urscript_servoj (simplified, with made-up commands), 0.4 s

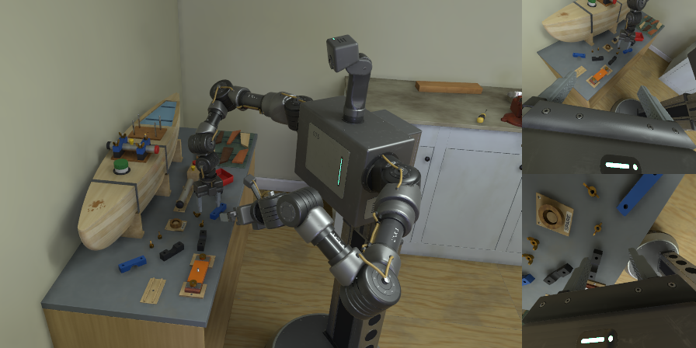R joints 75 73 -110 115 -60 -17 36, 342 -466 120, 0 1 -100, -100 -3 0, 68. L joints 78 44 -51 122 -65 18 -95, 457 85 488, 0 -82 -57, -100 1 -3, 110. Torso joints 805. Base. Camera 938 1053 1273, -41 -75 -52, -89 46 4
right: servoj([1.3024, 1.2709, -1.9135, 1.9993, -1.0409, -0.3044, 0.6227])
right: rq_move(97)
left: servoj([1.3563, 0.7593, -0.8923, 2.1224, -1.1277, 0.3154, -1.6598])
left: rq_move(0)
set_torso([0.805])
set_base([0.000, 0.000, 0.0000])

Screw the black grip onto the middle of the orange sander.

right: servoj([1.2544, 1.5386, -1.9280, 1.9003, -0.9262, -0.2111, -0.3095])
set_base([0.000, 0.000, 0.0003])
